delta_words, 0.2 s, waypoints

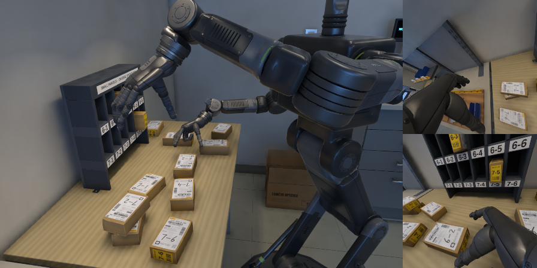R -74 531 1122, -9 68 -73, -99 -1 11, 96, tips 15 -12 123, 24 105 125, 6 107 125, -10 40 66, -22 39 60. L -127 209 584, 0 100 0, 94 0 33, 96, tips 15 12 123, 21 -106 124, 4 -106 125, -13 -107 122, -28 -104 102. Base. Camera 1412, -1 40 92, 100 3 0

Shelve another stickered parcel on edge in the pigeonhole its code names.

R down 2 near 1 tipaway 0t500500500i500502500m500500500r500500500l500500500 L right 0 tipaway 0t500500500 B500500500
